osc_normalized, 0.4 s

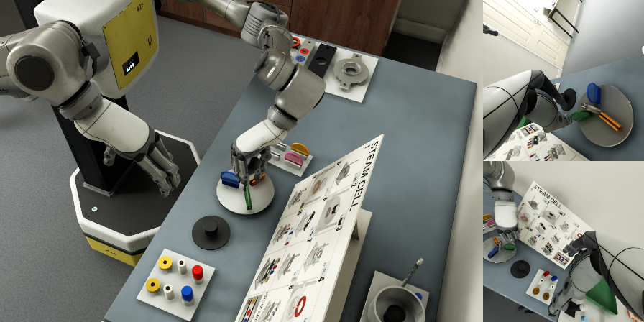R 461 -475 307, 0 0 -100, 100 0 0, 104, tips 9 -10 133, 25 112 135, 7 113 135, -11 113 131. L 586 -278 99, 15 -25 -96, 74 67 -6, 5, tips 16 -35 134, 17 -66 135, 7 -46 77, -11 -43 71. Camera 795 -841 933, -23 57 -79, 92 40 1

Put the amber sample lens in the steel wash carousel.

[0.000, 0.000, 0.000, 0.000, 0.000, 0.000, -1.00, 0.000, 0.000, 0.000, 0.000, 0.000, 0.000, 0.000, 0.000, 0.000, 0.000, 0.000, 0.000, 0.162, 0.420, 0.067, 0.112, 0.126, 0.398, 0.91, 0.000, 0.000, 0.000, 0.000, 0.000, 0.000, 0.004, -0.004, 0.019, 0.000, 0.000, 0.000]
